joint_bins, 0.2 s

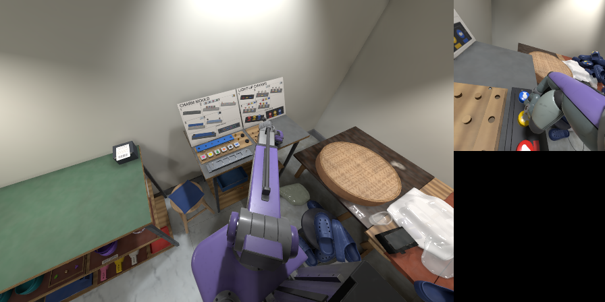R joints 44 80 109 143 57 -86, 483 -541 48, 29 -15 -95, -47 -88 0, 0, tips 21 45 80, 17 52 120, 6 36 87, -9 31 78, -20 32 71. Torso joints 659. Base. Head -31 50. Camera 21 129 814, 54 -33 -77, -52 -85 0

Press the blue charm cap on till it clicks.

132 128 136 130 126 124 0 128 128 128 128 128 128 128 128 128 128 128 128 128 128 128 128 128 128 128 128 128
